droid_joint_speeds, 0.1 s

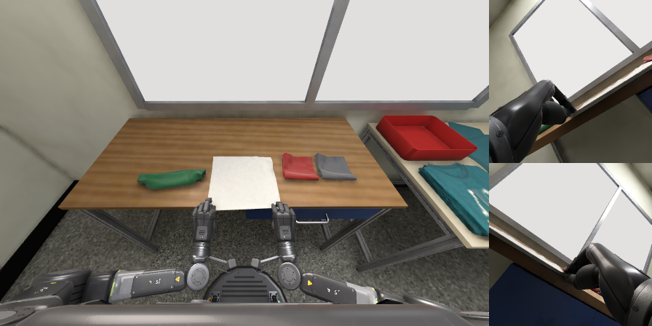R joints 4 36 -71 106 -90 -72 111, 357 -117 855, 88 2 -48, 48 1 88, 0, tips 14 40 125, 20 50 125, 3 49 125, -12 48 122, -28 49 109. L joints 16 39 -87 107 -83 -83 112, 356 121 855, 88 -2 -48, -48 1 -88, 0, tips 7 -54 120, 18 -44 123, 4 -70 124, -12 -55 122, -28 -57 110. Torso joints 356. Base. Head 0 49. Camera 70 0 1445, 66 0 -75, 0 -100 0

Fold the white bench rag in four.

[-0.01, 0.04, 0.05, 0.25, 0.18, 0.06, -0.25, 1.00, 0.000, 0.000, 0.000, 0.000, 0.000, 0.000, 0.000, 0.000, 0.000, 0.000, 0.000, 0.000, 0.000, 0.000, 0.000, 0.03, 0.05, 0.06, 0.24, 0.16, 0.07, -0.21, 1.00, 0.000, 0.000, 0.000, 0.000, 0.000, 0.000, 0.000, 0.000, 0.000, 0.000, 0.000, 0.000, 0.000, 0.000, 0.000, 0.000, 0.000, 0.000, 0.00, 0.00, 0.00]
